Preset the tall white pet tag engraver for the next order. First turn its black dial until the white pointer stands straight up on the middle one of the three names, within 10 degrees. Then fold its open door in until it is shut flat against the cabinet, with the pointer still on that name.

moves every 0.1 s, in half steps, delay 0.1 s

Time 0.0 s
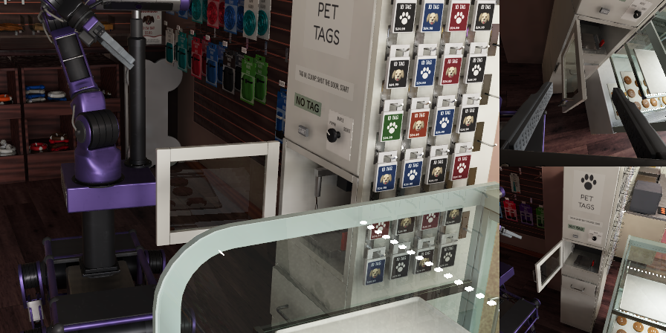C519 R425581667575566493519469407080e355561753

hold
R507502496496500499500
R515506490489502498500
R528510482481504494500
R539514473473506491500
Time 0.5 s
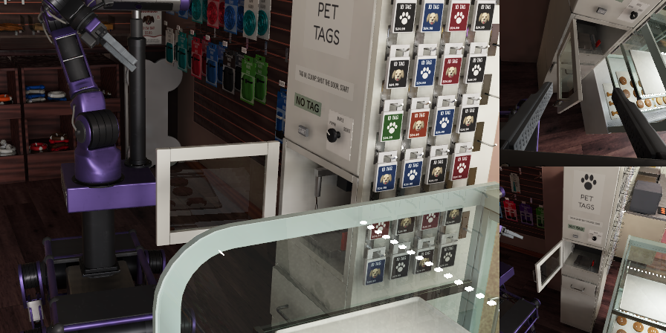C519 R427582665576564489517463409080e355562754

R550518467467504491500
R557520466464504491500
R563520466464502491500
R567520464464500491500
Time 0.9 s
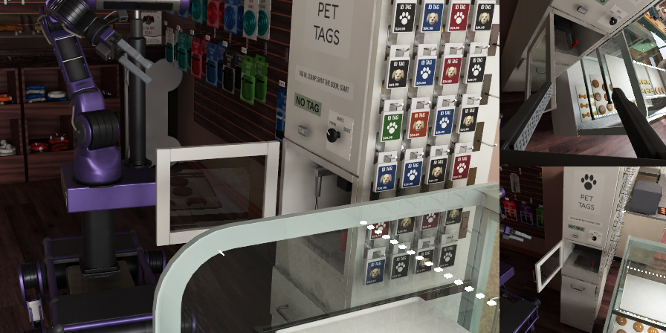C519 R439586658580554472512441420080e353564756

R572520464463498493500e480492457
R577520462464496494500e478488438
R577520465466494495500e479486420
R578518466467492494500e477486402
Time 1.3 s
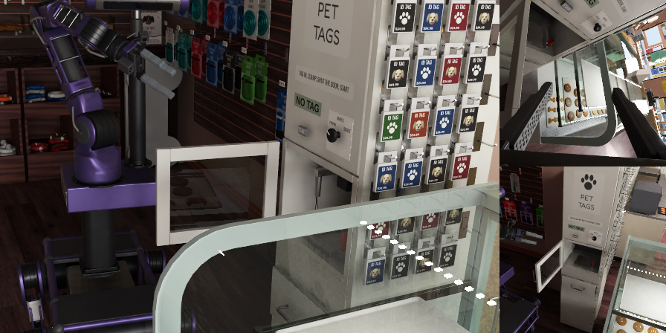C519 R455591650583541461511421439080e349562747

R570516470472492495500e477492388
R563516474476492497500e478500380
R557514477479492496500e479510376
R553514479482492499500e480520372
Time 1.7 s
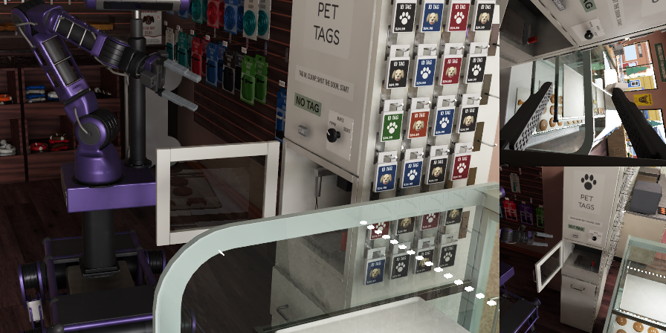C519 R470594644587530460511410458080e345560724

R553512479482492499476
R560512477482490499500
R569516474479486499500
R580518471476482499500
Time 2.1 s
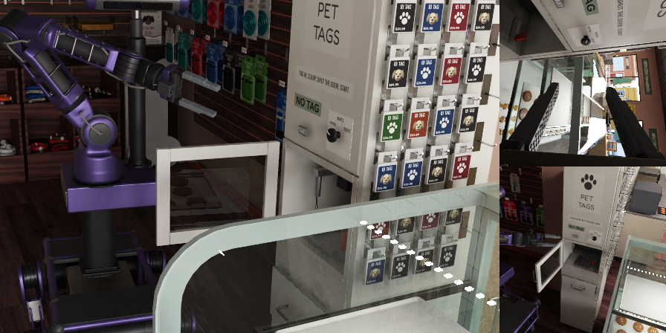C519 R483597639590524462514405472057e343566695

R588520468477480498500
R597520467474478498500
R599520464474476498500
R601520463476474497500
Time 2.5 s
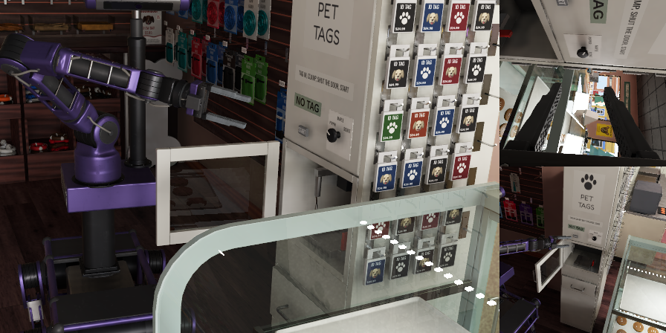C519 R503602632595517473515401493056e354577665

R599518467476472497500
R599518467477472495500
R595518472480474495500
R584516478481474496500
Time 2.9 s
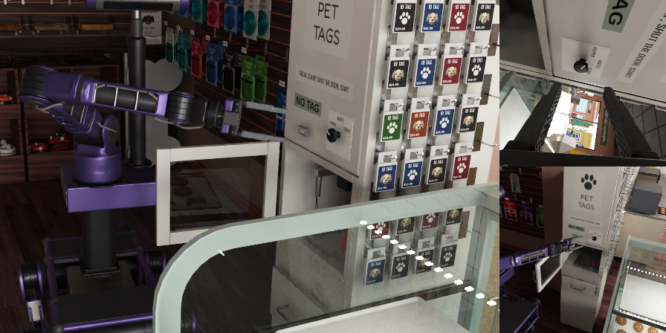C519 R525607624599511491512402513056e373592645

R568510489484478496500
R548506499490484496500
R528504502494490497500
R511500500
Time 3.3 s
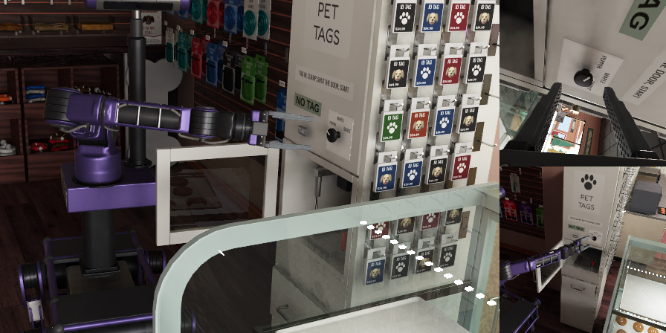C519 R539609623599509506507403525056e389603638

hold
hold
R499498501
hold
R503498500497500500497
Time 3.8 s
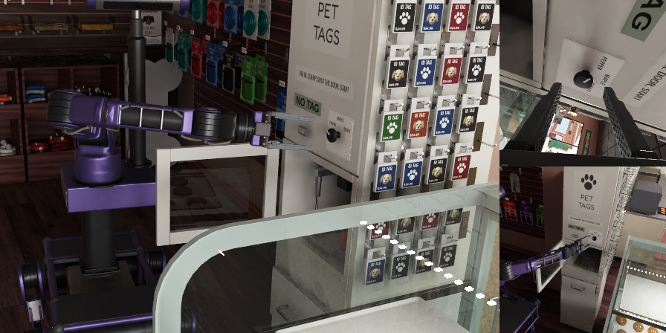C519 R540609623599508506506404526056e390604637

R510500501493500499500
R517502502489502498497
R524502501486502498500
R528500502484500496497
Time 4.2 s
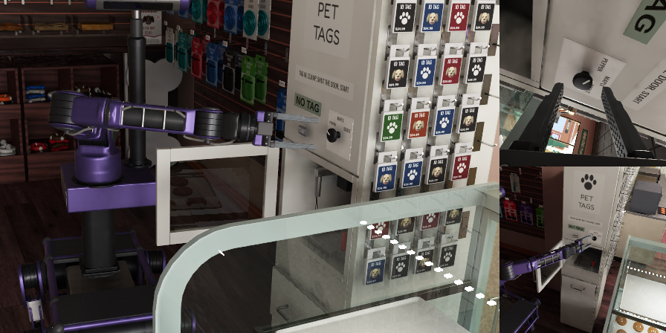C519 R542609623600508505506405530051e392605637

R533500500484500496500
R533502500489502498500
R528502502
R520502502
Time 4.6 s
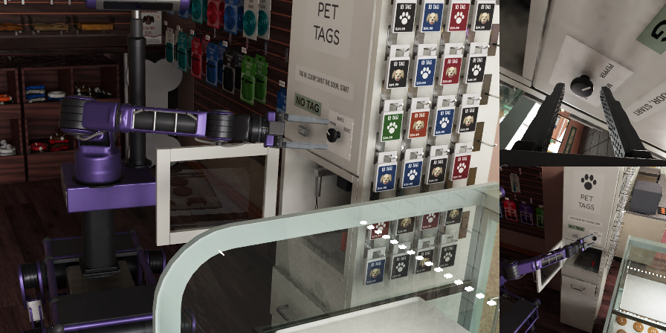C519 R549610623600506504504409540048e399607637

R510500501
hold
R500500500500500500460
R500500500500500500460
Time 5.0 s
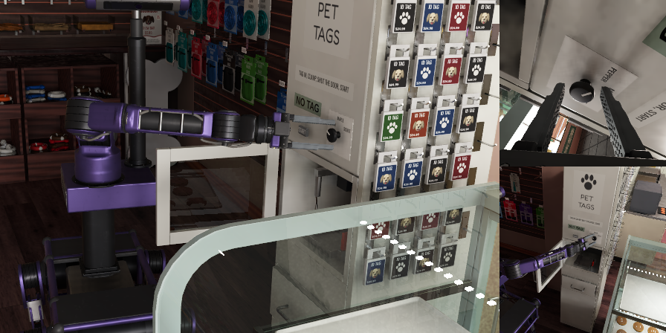C519 R552610623600506504504409541048e401608637

R500500500500500500460
R500500500500500500467
hold
R500498500511500500500
R500498500527500501500
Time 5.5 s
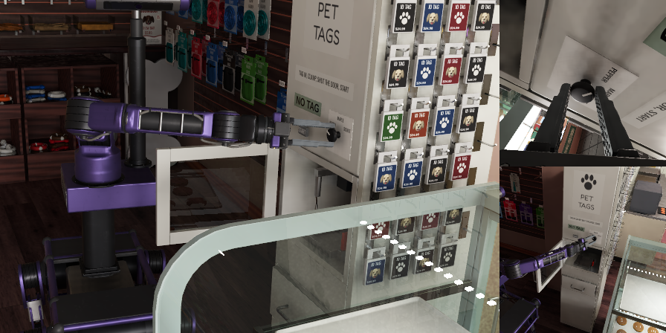C519 R552610623600506504504409541033e401608637

R500498500548502501500
R500498500568502498500
R501498501582504495500
R503498503589504496500
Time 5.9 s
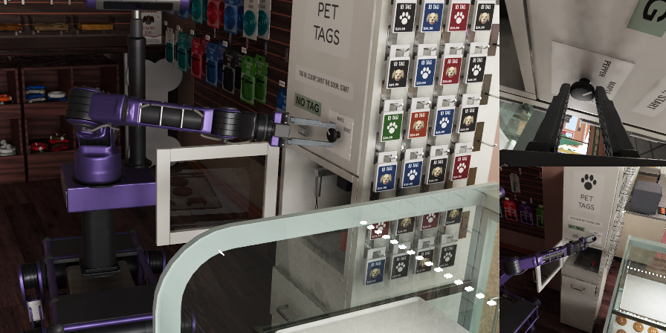C519 R551610623600509503508401511033e402603639

R503498503588504497500
R503498503579504498500
R501498501559504498500e498516493
R503498503541502497500
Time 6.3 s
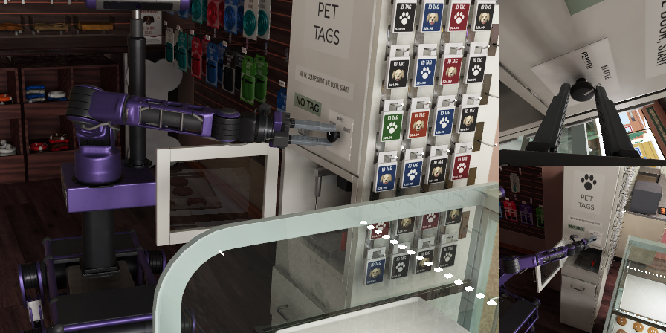C519 R551610623600507504509414450033e402602640

R503498503521502498500
R503498503507502498500
hold
hold
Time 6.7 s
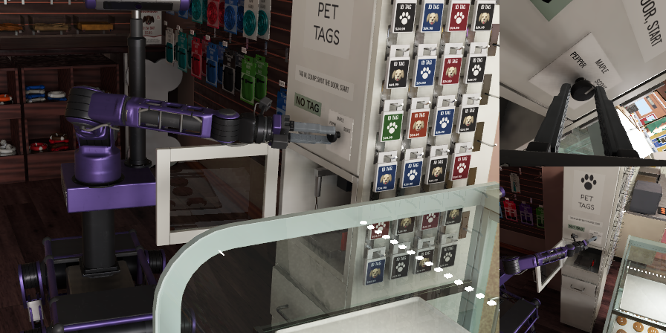C519 R551610623600507505508425435032e402602639

R503498503516502498500e500514494
R503498503533502500500e500514494
R503498503538502500500
R503498503534504499500e500510494
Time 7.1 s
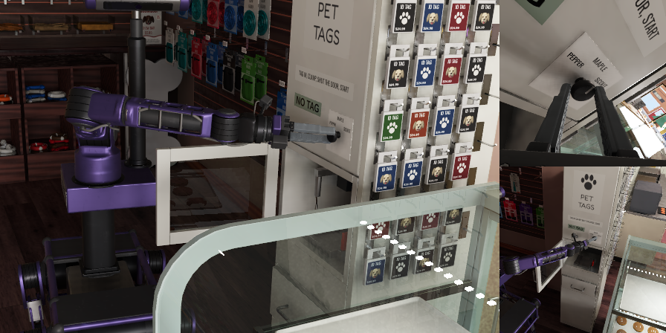C519 R551610623600508505509433426032e402603639

R503498503521504498500
hold
R503498503501502499500
hold
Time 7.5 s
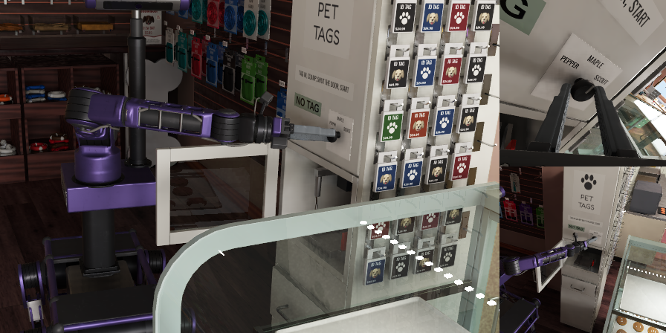C519 R551610623600507505508446416032e401603639

R500500500500500500500
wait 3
R500500500500500500517
hold
hold
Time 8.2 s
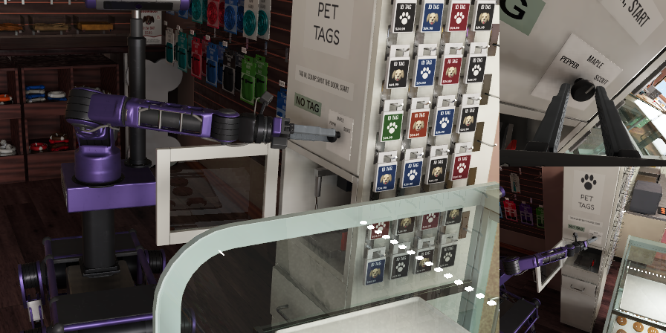C519 R551610623600507505508446416041e401603639

R500500500
hold
R486496498500502500500
R467494494
R443492493502500504500
